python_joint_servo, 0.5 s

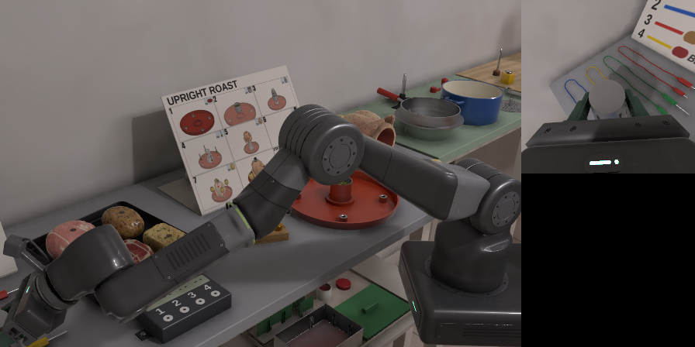R joints -30 71 39 -42 29 -126, 887 347 122, 77 8 -63, 11 -99 0, 61. Torso joints 502. Camera 485 1054 763, 0 -89 -45, -100 -2 2
arm.servo_j([-0.531, 1.238, 0.673, -0.741, 0.498, -2.190])
arm.gripper.move(0.061)
torso.move(0.502)

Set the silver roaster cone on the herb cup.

arm.servo_j([-0.494, 0.980, 1.101, -1.086, 0.501, -1.727])
arm.gripper.move(0.053)
